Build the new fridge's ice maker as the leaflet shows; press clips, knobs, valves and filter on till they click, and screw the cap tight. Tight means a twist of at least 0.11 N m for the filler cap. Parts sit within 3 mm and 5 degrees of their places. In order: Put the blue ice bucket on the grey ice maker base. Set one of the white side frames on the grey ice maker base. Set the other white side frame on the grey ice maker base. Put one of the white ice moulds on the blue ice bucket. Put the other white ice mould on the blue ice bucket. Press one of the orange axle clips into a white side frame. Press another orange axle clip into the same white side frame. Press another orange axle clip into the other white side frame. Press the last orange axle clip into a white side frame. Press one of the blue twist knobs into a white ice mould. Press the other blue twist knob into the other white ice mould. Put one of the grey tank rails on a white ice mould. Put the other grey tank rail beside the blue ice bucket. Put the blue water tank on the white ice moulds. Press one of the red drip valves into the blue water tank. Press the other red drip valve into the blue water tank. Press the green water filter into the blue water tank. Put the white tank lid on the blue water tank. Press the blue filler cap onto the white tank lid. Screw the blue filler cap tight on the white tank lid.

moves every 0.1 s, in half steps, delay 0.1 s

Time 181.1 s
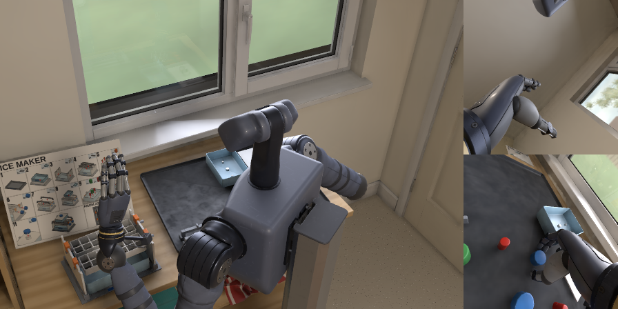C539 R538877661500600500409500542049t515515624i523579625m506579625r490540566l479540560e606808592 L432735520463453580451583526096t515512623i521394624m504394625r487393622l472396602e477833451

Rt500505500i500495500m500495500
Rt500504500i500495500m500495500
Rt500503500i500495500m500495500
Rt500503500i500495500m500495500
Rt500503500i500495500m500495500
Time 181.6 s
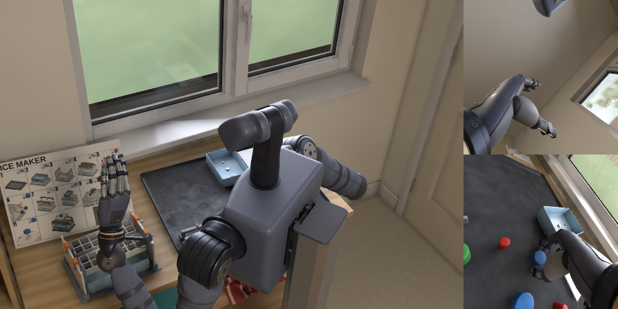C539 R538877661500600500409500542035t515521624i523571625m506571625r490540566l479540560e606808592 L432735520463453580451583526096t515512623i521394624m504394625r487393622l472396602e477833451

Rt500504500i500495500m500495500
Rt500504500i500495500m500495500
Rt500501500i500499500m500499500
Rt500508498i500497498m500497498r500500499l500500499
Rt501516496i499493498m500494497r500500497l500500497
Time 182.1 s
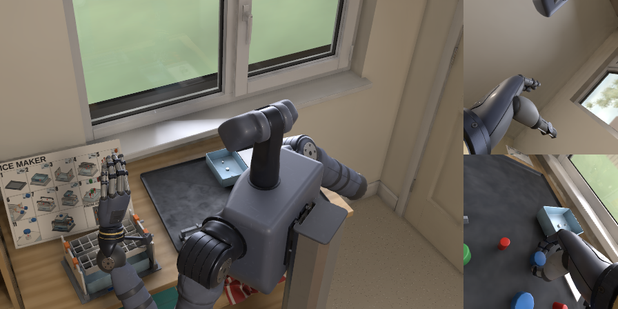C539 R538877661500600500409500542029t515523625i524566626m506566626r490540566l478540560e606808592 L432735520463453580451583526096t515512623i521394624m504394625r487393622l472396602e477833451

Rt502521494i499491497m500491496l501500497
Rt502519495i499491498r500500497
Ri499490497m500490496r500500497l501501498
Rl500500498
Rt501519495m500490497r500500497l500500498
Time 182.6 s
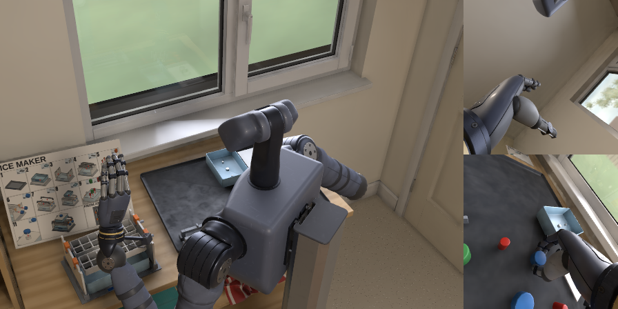C539 R538877661500600500409500542026t515525624i524565625m506566625r490540561l479540556e606808592 L432735520463453580451583526096t515512623i521394624m504394625r487393622l472396602e477833451

R500496500l500500498
R500476500496502502500r500501497l500501498
R497454498492504505500
R478452486485508509500t502519495i498491498l500501498
R458460473477512514500r499501498
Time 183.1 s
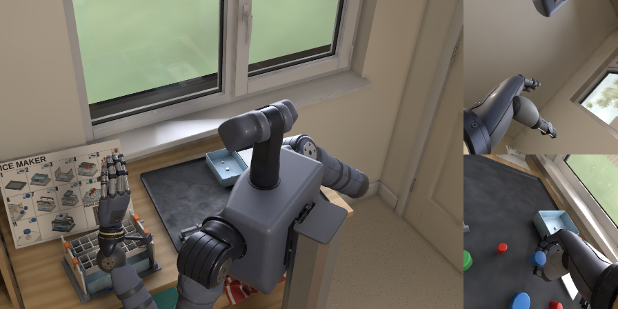C539 R537870660498600496410500544026t515525624i524565625m507565625r490541558l478541553e608806592 L432735520463453580451583526096t515512623i521394624m504394625r487393622l472396602e477833451

R443466466472514518500
R436472462470514517500
R433474457470514517500r500502499
R434476455469516518500
R434476455471516519500
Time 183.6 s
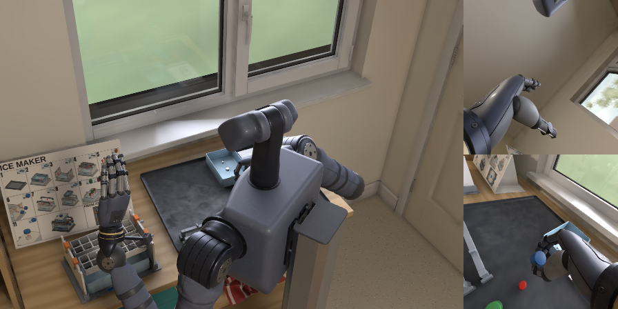C539 R520862649480594471417500556026t515525624i524565625m507565625r490543556l478541551e605809593 L432735520463453580451583526096t515512623i521394624m504394625r487393622l472396602e477833451

R434480455472514518500
R434484455472514518500
R431488456471516519500
R430492453469516518500
R430494453470514517500
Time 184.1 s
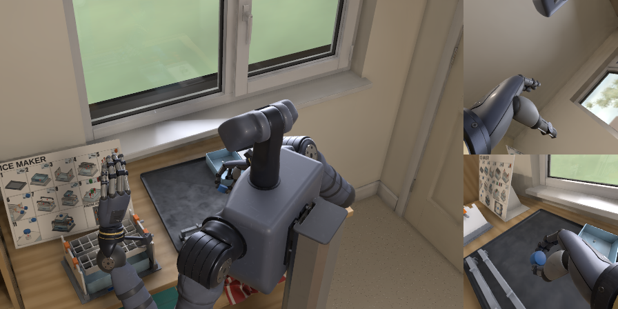C539 R501857636459578452426503568026t515525624i524565625m507565625r490543556l478541551e598816589 L432735520463453580451583526096t515512623i521394624m504394625r487393622l472396602e477833451

R430498453472514518500
R430502453471516519500
R431504452471516519500
R433504453472516518500
R433504453472516518500
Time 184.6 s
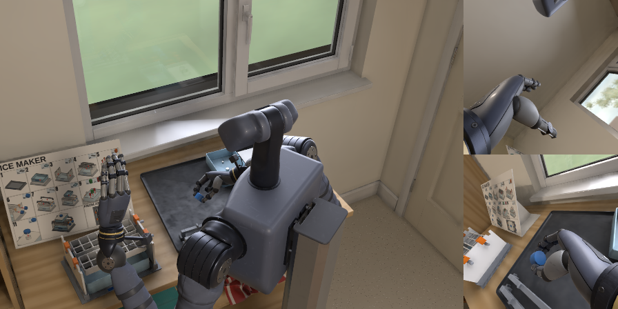C539 R481856622440554440435512575026t515525624i524565625m507565625r490543556l478541551e587826581 L432735520463453580451583526096t515512623i521394624m504394625r487393622l472396602e477833451

R431504452472514518500
R428504449472514518500
R425504447470516517500e459518467
R426504448470516517500e478508490
R430506450472516518500e483504504
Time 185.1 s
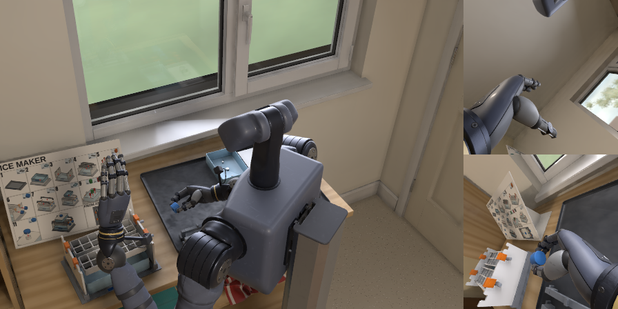C539 R460856608425525439443523579026t515525624i524565625m507565625r490543556l478541551e575833570 L432735519463453580451583526096t515512623i521394624m504394625r487393622l472396602e477833451

R438506456472514518500e481504504
R445504460476514515500e478504500
R452504464482510510500e477504502
R457502470488506507500e478504505
R476502482493504503500e486504503
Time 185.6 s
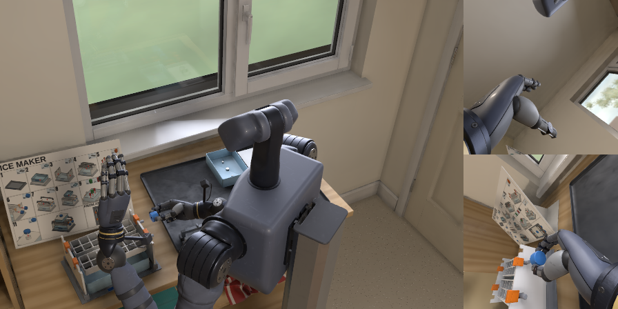C539 R444856597417502445449534579026t515525624i524565625m507565625r490543556l478541551e569834571 L432735519463453580451583526096t515512623i521394624m504394625r487393622l472396602e477833451

Re497502501
hold
hold
hold
hold
R498498499
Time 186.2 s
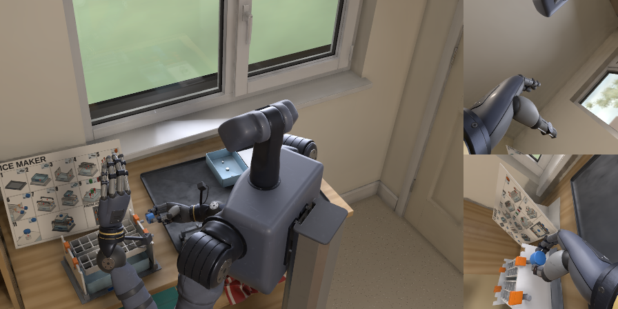C539 R442856595416500446450535579026t515525624i524565625m507565625r490543556l478541551e567834571 L432735519463453580451583526096t515512623i521394624m504394625r487393622l472396602e477833451

R495496497e498498506
R493496493501498503500e497498508
R493496493e497500508
R493498496e498500503
R493498496e496500502
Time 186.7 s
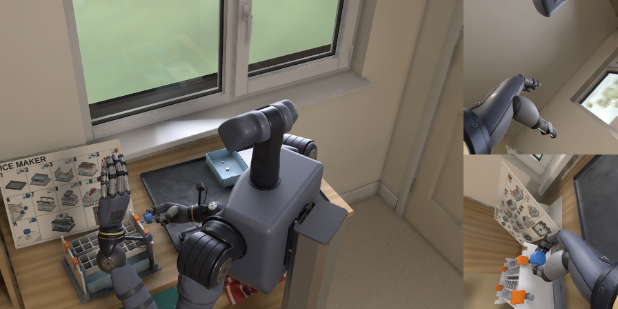C539 R441855594416500445449534579026t515525624i524565625m507565625r490543556l478541551e567834573 L432735520463453580451583526096t515512623i521394624m504394625r487393622l472396602e477833451

R492500495e497500505
R490500494e496500510
R492500495e496500510
R492500495
R492500495
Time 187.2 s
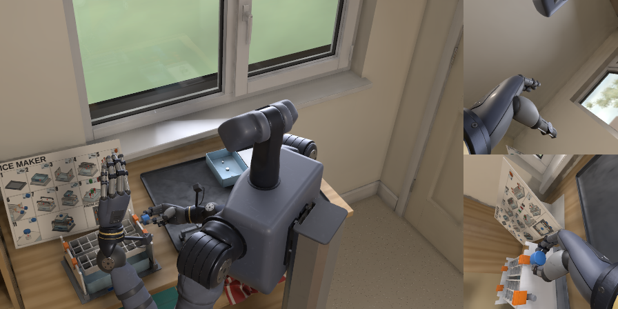C539 R438855593416500445449534579026t515525624i524565625m507565625r490543556l478541551e566834574 L432735520463453580451583526096t515512623i521394624m504394625r487393622l472396602e477833451

R491500492
R491500492
R490498494
R490498494
R490500494
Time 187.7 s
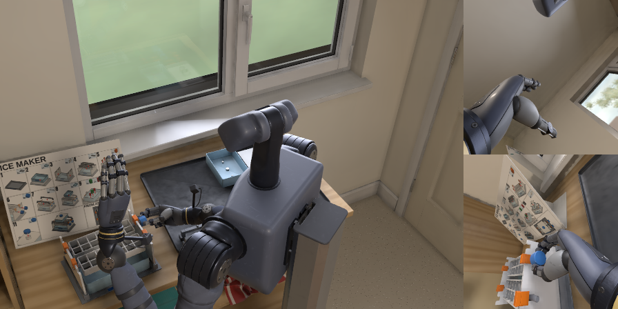C539 R436855591416500445449534579026t515525624i523565625m507565625r490543556l478541551e564834574 L432735520463453580451583526096t515512623i521394624m504394625r487393622l472396602e477833451

R493500496
Rt503519495m499490496
hold
hold
R503500502
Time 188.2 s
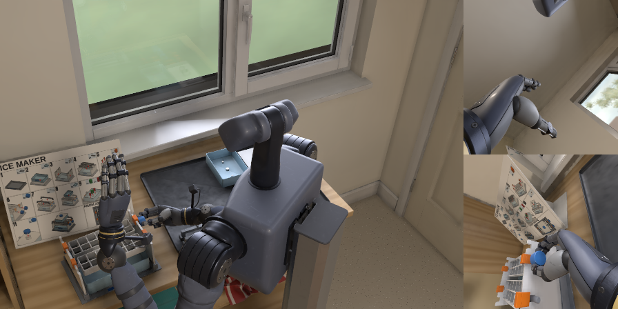C539 R435855591416500446449534579025t516525624i523565625m506565625r490543556l478541551e563835574 L432735520463453580451583526096t515512623i521394624m504394625r487393622l472396602e477833451

R508500505
R507498504
R503498502t501515497i499493498m500493498
Rt500505499i500498499m500498499
R502500501t500499500i500501500m500501500
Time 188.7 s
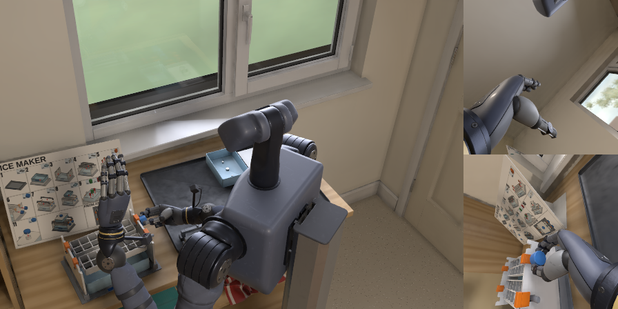C539 R436855591416500445449534579026t517525624i523566625m506565625r490543556l478541551e564834574 L432735520463453580451583526096t515512623i521394624m504394625r487393622l472396602e477833451

Rt500498500i500502500m500502500
Rt500497500i500503500m500503500
Rt500496500i500504500m500504500
Rt500491500i500511500m500513500r500498504l500499502
Rt499493500i500510500m500511500l501498505
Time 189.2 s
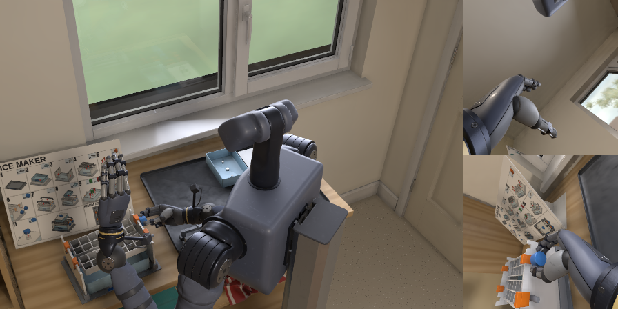C539 R436855592416500445449534579035t516520624i524570625m506570625r490543556l478541551e564834574 L432735519463453580451583526096t515512623i521394624m504394625r487393622l472396602e477833451

Rr500498507l500499504
Rt499499500r500500504
R502500501r500500504l500500502
R513500509r500500502
R527500517r500500502
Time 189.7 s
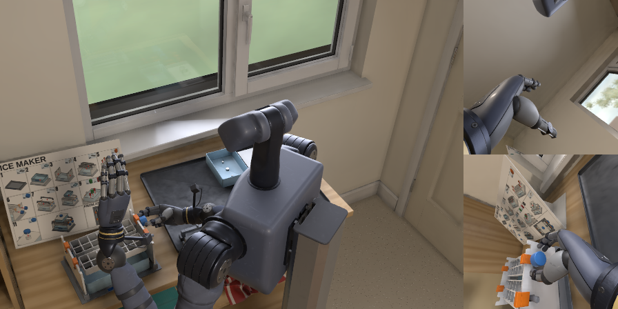C539 R437855592416500445449534579050t515514624i524579625m506580625r490541564l478540557e564834574 L432735519463453580451583526096t515512623i521394624m504394625r487393622l472396602e477833451

R532500520r500500502l500500502
R529498518
R515498510r500499501
Rl501500501
hold
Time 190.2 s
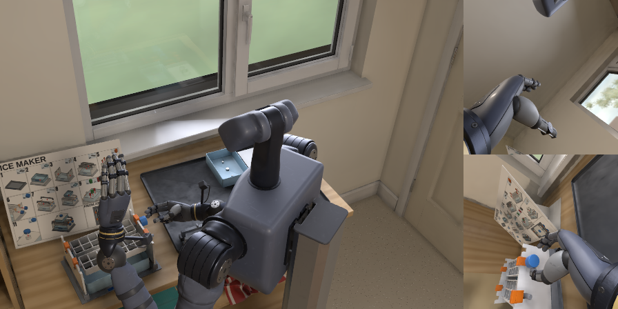C539 R443855596416500445449534579050t515514624i524579625m506580625r490540566l478540559e569833575 L432735520463453580451583526096t515512623i521394624m504394625r487393622l472396602e477833451

hold
hold
R502476501
R503450499
R511442502505498496500
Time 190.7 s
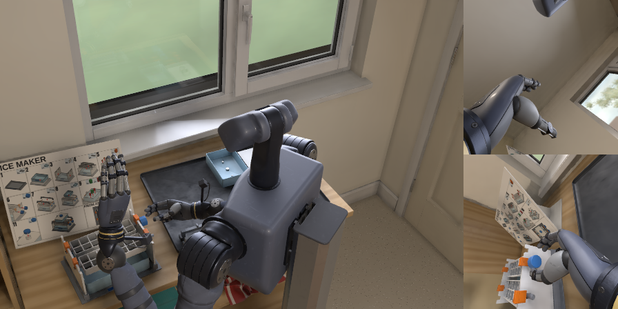C539 R443852596416500446449534579050t515514624i524579625m506580625r490540566l479540559e570833577 L432735519463453580451583526096t515512623i521394624m504394625r487393622l472396602e477833451

R519448507510498488500
R534462517515498481500
R561486531519498477500
R582504543522496473500
R591514546523496472500
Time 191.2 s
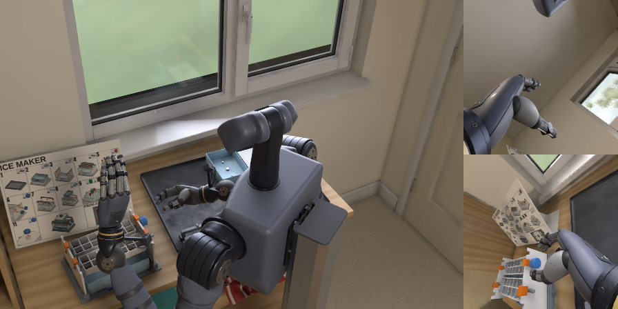C539 R457844602420524445453531583050t515514624i524579625m506580625r490540566l479540559e581830577 L432735519463453580451583526096t515512623i521394624m504394625r487393622l472396602e477833451

R594516546523496472500
R595516544523496472500
R595516544523496472500
R594516543523496472500
R593518545523496472500
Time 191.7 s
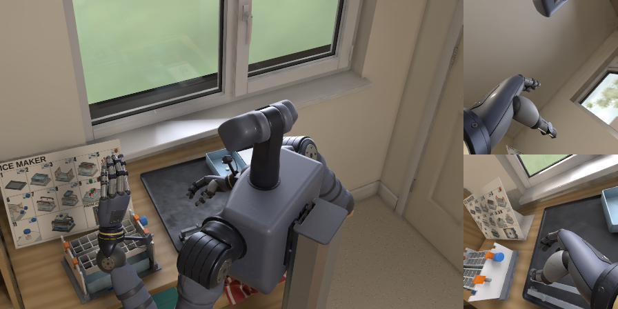C539 R481849614430552451457525587050t515514624i524579625m506580625r490540566l479540559e597820583 L432735519463453580451583526096t515512623i521394624m504394625r487393622l472396602e477833451

R594518546524496470500e554448513
R592518545524496470500e546456498
R594518543523496472500e543456496
R594520543523496472500e540454500
R594520543523496472500e538452500
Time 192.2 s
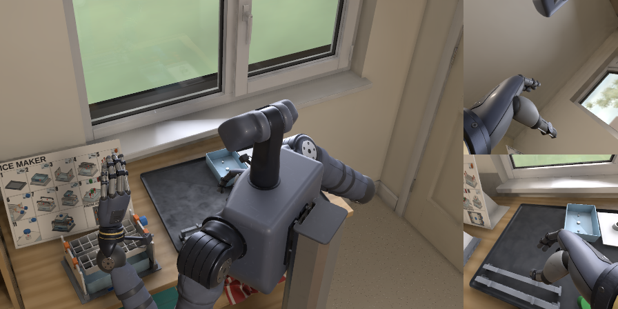C539 R507855627450578463460516590050t515514624i524579625m506580625r490540566l479540559e611806585 L432735519463453580451583526096t515512623i521394624m504394625r487393622l472396602e477833451

R592520545522496469500e533456497
R592520545522496469500
R594520543523496472500
R594520543523496472500
R592520542524496470500e512498467
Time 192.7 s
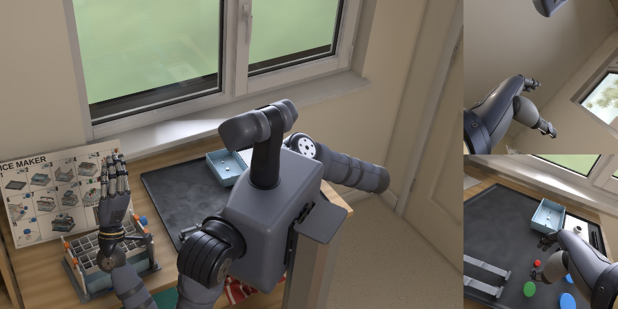C539 R534861640475595481459508591050t515514624i524579625m506580625r490540566l479540559e620794584 L432735520463453580451583526096t515512623i521394624m504394625r487393622l472396602e478833451

R592520542524496470500e500524448
R582520538521498475500e499520457
R564516529516498479500e502508475
R544510521511498486500e497510482
R520504510
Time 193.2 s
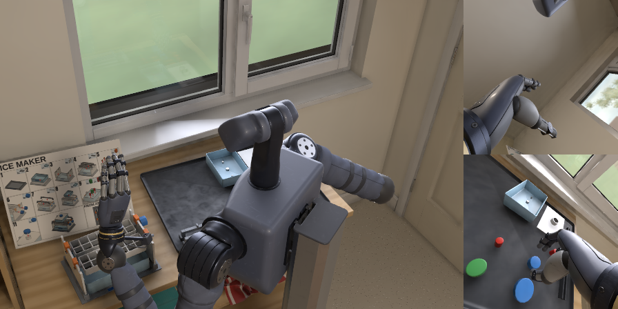C539 R556866651498600498458501591050t515514624i524579625m506580625r490540566l479540559e622795575 L432735519463453580451583526096t515512623i521394624m504394625r487393622l472396602e477833451

R503500502
R498500499501500498500
hold
hold
hold
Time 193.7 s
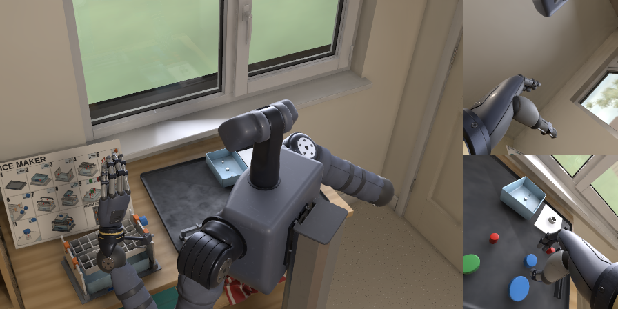C539 R558866652500600500457500590050t515514624i524579625m506580625r490540566l479540559e622797574 L432735519463453580451583526096t515512623i521394624m504394625r487393622l472396602e477833451

R498514499
R497528501
R497532501
R499530502
R500528500
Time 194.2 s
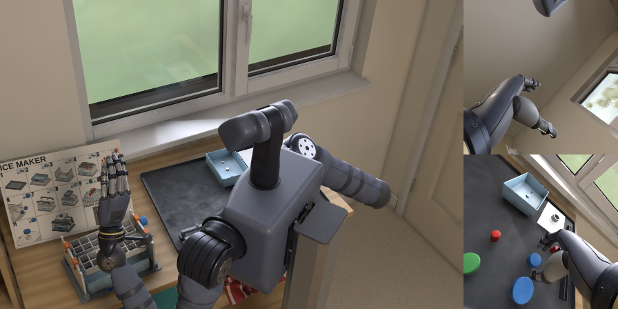C539 R557873652500600500458500591050t515514624i524579625m506580625r490540566l479540559e619800573 L432735520463453580451583526096t515512623i521394624m504394625r487393622l472396602e477833451

R500524500
R500516500
hold
hold
Rt500504500i500496500m500496500
Rt500505500i500495500m500495500
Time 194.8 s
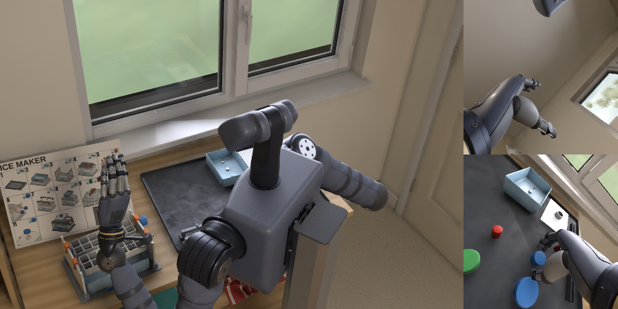C539 R557876652500600500457500590050t515514624i524579625m506580625r490540566l479540559e618802573 L432735520463453580451583526096t515512623i521394624m504394625r487393622l472396602e477833451

Rt500505500i500495500m500495500
Rt500504500i500495500m501495500
Rt500504500i500495500m501495500
Rt500504500i500495500m500495500
Rt500504500i500495500m500495500
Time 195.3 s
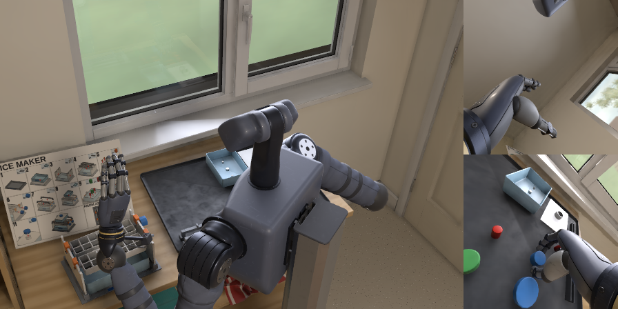C539 R557876652500600500457500590036t515521624i524571625m507572625r490540566l479540559e618802573 L432735520463453580451583526096t515512623i521394624m504394625r487393622l472396602e477833451

Rt500504500i500495500m500495500
Rt500499500i500495500m500495500
Rt500504499i500499499m500499499
Rt501512497i499496498m500496498r500500498l500500498
Rt502521495i499494498m499494497r500500497
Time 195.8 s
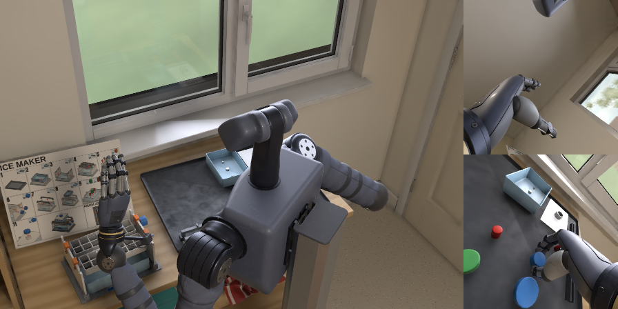C539 R557876652500600500457500591030t515522625i524566625m506566625r490540566l479540559e618802573 L432735520463453580451583526096t515512623i521394624m504394625r487393622l472396602e477833451

Rt502521495i499491498m499491497r500500497l501500497
Rt501519495r500500497
Ri499490498m500490497r500500497l501500498
Rt500512497i499493498m500493498r500500497l500500498
Rr500500497l500500498
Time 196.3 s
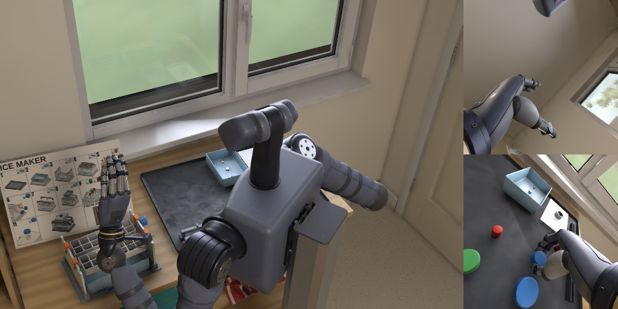C539 R557876652500600500457500590026t515526624i524566625m506567625r490540562l479540556e618802573 L432735520463453580451583526096t515512623i521394624m504394625r487393622l472396602e477833451

R500496500r500500497l500500498
R498474499498500503500t501513497i499494499l500501498
R493452500494502506500
R463450498489502514500m500494498r500501498l500501498
R431458496483502523500
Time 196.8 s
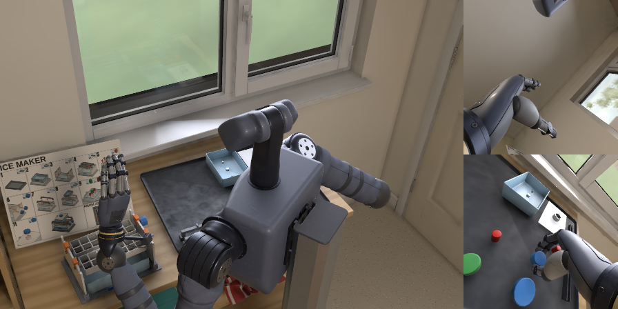C539 R555869652496600497458501591027t515525624i524566625m506567625r490540558l479541553e620798576 L432735519463453580451583526096t515512623i521394624m504394625r487393622l472396602e477833451

R411466498479504525500
R404472498479504525500r499502499l500501499
R401474496479502525500
R402474494479502525500t501514497i499493498m500493498
R403476488479504525500r500501500
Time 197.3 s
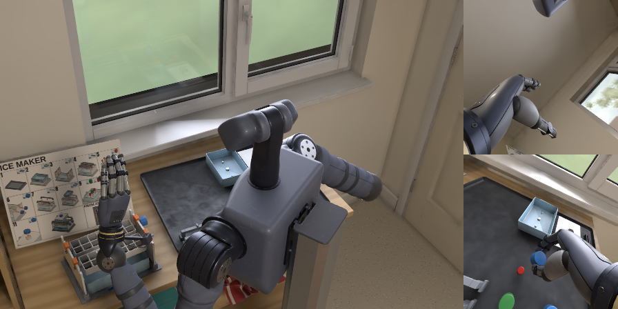C539 R532861650476595481460508591027t515525624i524566625m506567625r490542556l478542551e615802585 L432735520463453580451583526096t515512623i521394624m504394625r487393622l472396602e477833451

R402478483479504525500t502516496i499492498m500492497
R402482475480504528500t502514497i499494499m500494498e458532521
R404488468480504528500t502515496i499494498
R409492461478504527500t502517496i499493498m500493498
R410494455478504527500t501515496
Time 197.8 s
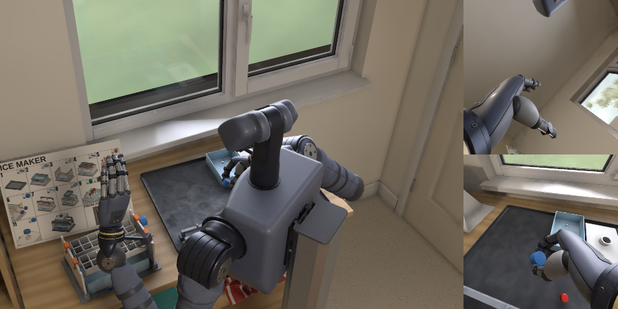C539 R505856644453581465460516590027t515525624i524566625m506567625r490543556l478542551e603811592 L432735520463453580451583526096t515512623i521394624m504394625r487393622l472396602e477833451

R412498449480504528500t501513497i499494499m500494498
R414502445481504526500
R417504440479504525500t501514496i499493498
R418502438479502525500t501513497i499494498
R424504433480504528500
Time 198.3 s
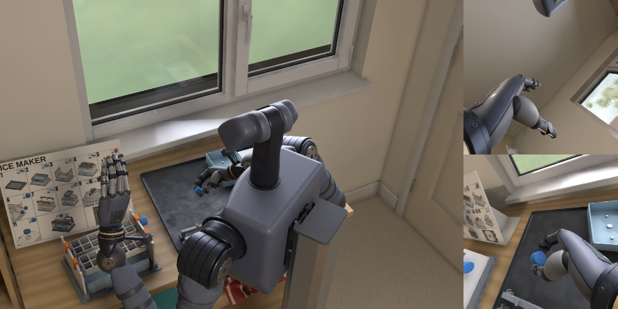C539 R480855629434559453458524588027t515525624i524566625m507567625r490543556l478542551e589823586 L432735520463453580451583526096t515512623i521394624m504394625r487393622l472396602e477833451

R430504427479504529500t501515496i499494498
R441504417478504527500t501514497
R451504409479504525500
R465504402479504525500
R476504400481504526500e510500452
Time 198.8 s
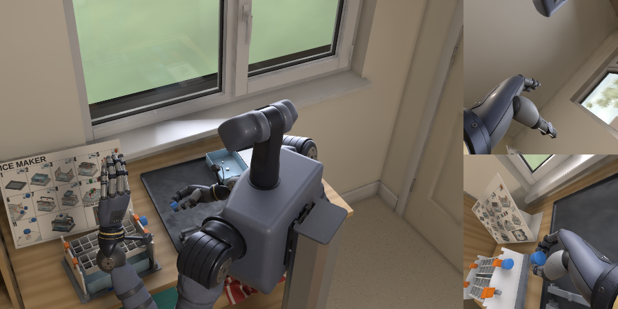C539 R461855607421530446454530583027t515525624i524566625m507567625r490543556l478542551e580831572 L432735520463453580451583526096t515512623i521394624m504394625r487393622l472396602e477833451

R482504401480502528500e522492481
R483506411479502525500m499493498e516494494
R478506434485504516500e496502488
R471502456492502509500i499494499m500494498
R477500476497500505500
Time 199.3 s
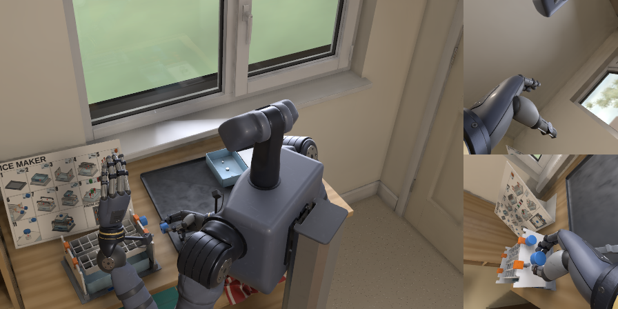C539 R455855583416503446450534579026t515525624i524566625m506567625r490543556l478542551e582831564 L432735520463453580451583526096t515512623i521394624m504394625r487393622l472396602e477833451

hold
hold
hold
hold
hold
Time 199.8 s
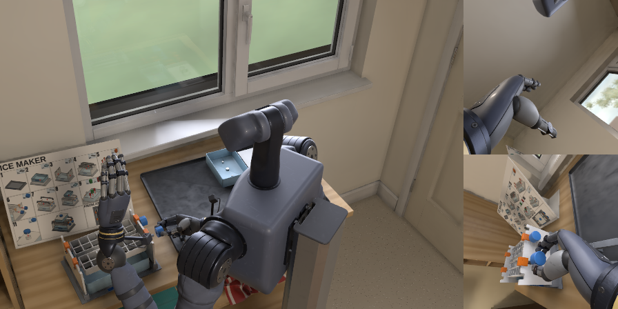C539 R452855580416500446449534579027t515525624i524566625m507567625r490543556l478542551e579831562 L432735520463453580451583526096t515512623i521394624m504394625r487393622l472396602e477833451

R496500495
R493502493498498499500e497502512
R492502495e496502517
R493500496
R493500496
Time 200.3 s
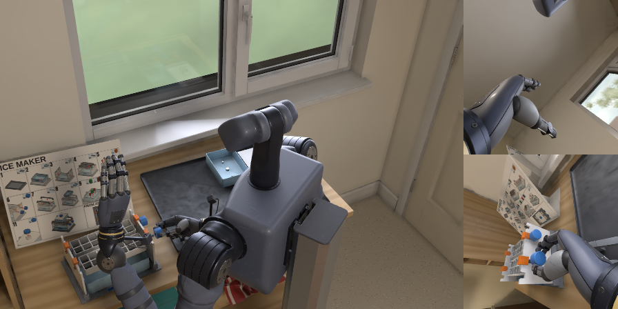C539 R451855579416500445448535578027t515525624i524566625m507567625r490543556l478542551e579832564 L432735519463453580451583526096t515512623i521394624m504394625r487393622l472396602e477833451

R492500495e496500507
R492500495e496500514
R492500495
R492500495
R490498494
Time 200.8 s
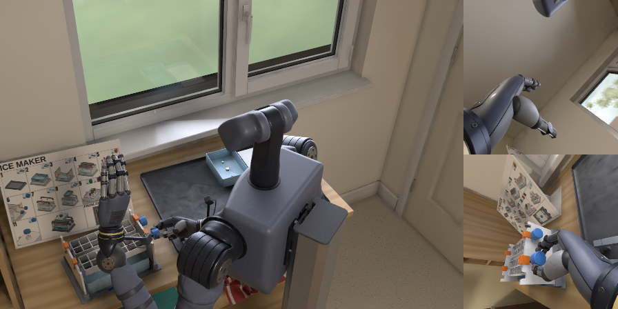C539 R449855577416500445449535578027t515525624i524566625m507567625r490543556l478542551e577832565 L432735520463453580451583526096t515512623i521394624m504394625r487393622l472396602e477833451

R490498494
R490500494
R490500494
R490500494
R493500496
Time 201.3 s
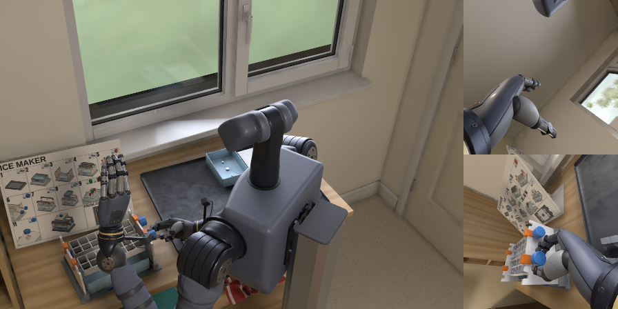C539 R446855575416500445448535578027t515525624i524566625m507567625r490543556l478542551e575833563 L432735519463453580451583526096t515512623i521394624m504394625r487393622l472396602e477833451

R496500495t502515496i499493498m499493497
Rt502517496i499492498m499492497
Rt503519495i499491498m499491497
Rm500491497
R500500500
R505500503t502519495i498491497
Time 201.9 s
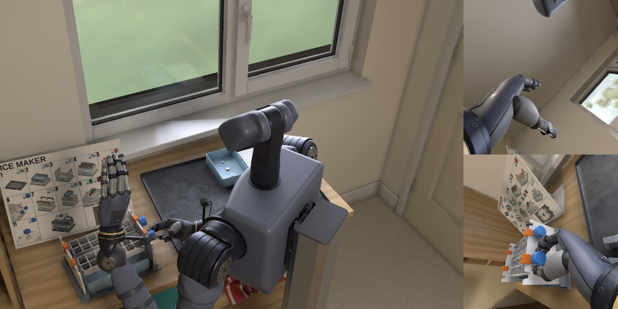C539 R446855575416500445448535578026t516525624i524565625m506566625r490543556l478542551e574833562 L432735520463453580451583526096t515512623i521394624m504394625r487393622l472396602e477833451

R508500505t502517495i498492497m500492497
Rt501513497i499494498m500494498
R503500502t501508498i500496499m500496498
Rt500501500i500499500m500499500
Rt500499500i500501500m500501500
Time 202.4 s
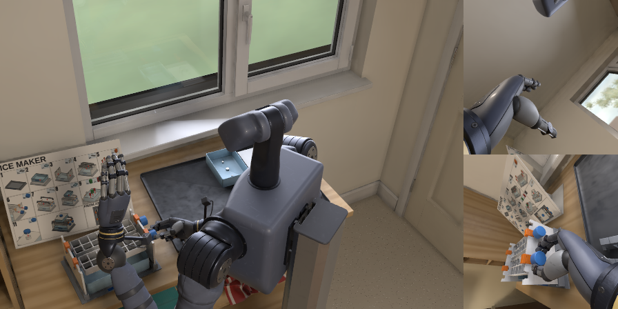C539 R447855576417500445448535578027t516525624i524566625m506567625r490543556l478542551e575833564 L432735520463453580451583526096t515512623i521394624m504394625r487393622l472396602e477833451

Rt500498500i500502500m500502500
Rt500497500i500503500m500503500
Rt500494500i500507500m500506500r500499501l500499501
Rt500492500i500511500m500510500r500497503
Rr500498506l501498505
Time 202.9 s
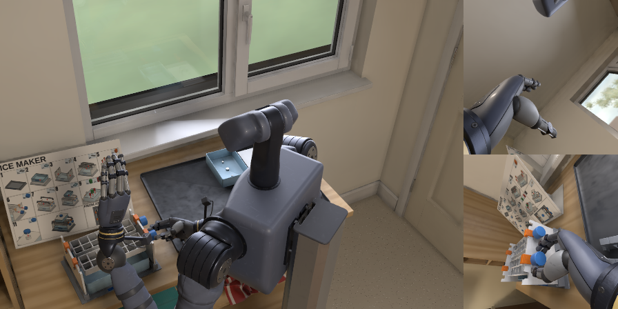C539 R447855576416500445448535578038t515519624i524572625m506573625r490542557l478541551e575833564 L432735520463453580451583526096t515512623i521394624m504394625r487393622l472396602e477833451

Rr500499504l501499504
Rr500500503l501499506
Rr500500502
Rr500500502l500499503
R505500503r500500502
